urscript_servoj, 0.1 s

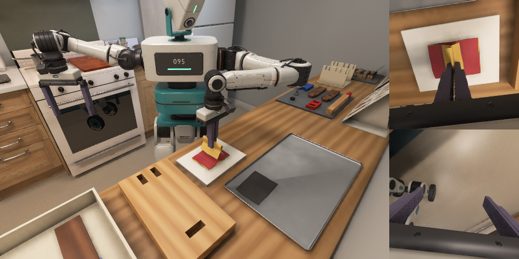R joints 15 105 1 120 111 -97 30, 317 -409 197, 0 0 -100, 0 -100 0, 128. L joints 92 40 -90 120 -88 90 -57, 372 136 85, 0 0 -100, 69 -72 0, 4. Torso joints 329. Base. Camera 1004 86 565, -84 -2 -55, -2 100 -1
servoj([0.2559, 1.8244, 0.0247, 2.1008, 1.9299, -1.6865, 0.5203]) # right
rq_move(0) # right
servoj([1.6055, 0.7061, -1.5751, 2.0940, -1.5368, 1.5744, -0.9908]) # left
rq_move(247) # left
set_torso([0.329])
set_base([0.000, 0.000, 0.0000])

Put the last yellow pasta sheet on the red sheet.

servoj([0.2532, 1.8250, 0.0269, 2.1005, 1.9303, -1.6859, 0.5205]) # right
servoj([1.5900, 0.7092, -1.5856, 2.0967, -1.5568, 1.5630, -0.9913]) # left
rq_move(242) # left
set_base([0.000, 0.000, 0.0003])
